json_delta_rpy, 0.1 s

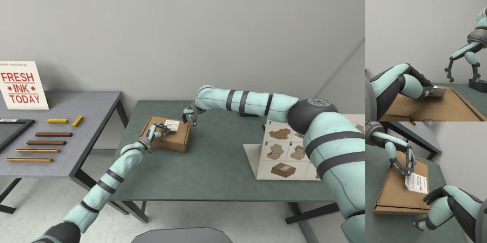R 581 -58 132, -11 -9 -99, 76 64 -14, 47, tips 12 9 104, 18 69 106, 4 69 106. L 562 52 113, 38 -83 -41, -87 -18 -45, 0, tips 12 -34 103, 18 -39 105, 3 -45 105. Base. Head -2 39. Camera 131 -3 597, 71 -3 -71, -4 -100 0

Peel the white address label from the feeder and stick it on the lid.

{"left": {"grip": 0.01}}
